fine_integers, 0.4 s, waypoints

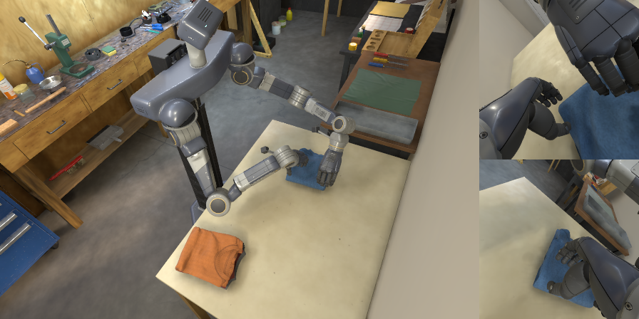R 413 35 860, 0 3 -100, 0 100 3, 46, tips 15 17 124, 21 77 125, 4 77 125, -13 78 122, -28 80 109. L 547 48 860, 0 -1 -100, 0 100 -1, 46, tips 15 -16 124, 21 -77 125, 4 -77 125, -12 -78 122, -27 -80 109. Base. Camera 715 -729 1859, -41 53 -75, 85 51 -10
41288,3479,86015,-9,31405,435,4574,1535,1656,12443,2117,7730,12548,374,7730,12504,-1302,7817,12175,-2754,7969,10912,54697,4827,85951,-34,31391,-232,4600,1504,-1638,12442,2072,-7741,12515,410,-7736,12537,-1246,-7795,12171,-2717,-8007,10908,0,0,0

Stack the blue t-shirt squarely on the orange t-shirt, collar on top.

41237,3902,82657,-556,31429,426,4600,1548,1632,12444,2114,7747,12549,378,7736,12500,-1299,7835,12178,-2752,7987,10910,54589,4964,82656,-574,31470,-278,4633,1515,-1607,12445,2068,-7758,12516,414,-7743,12533,-1243,-7814,12173,-2712,-8026,10906,-16,0,0
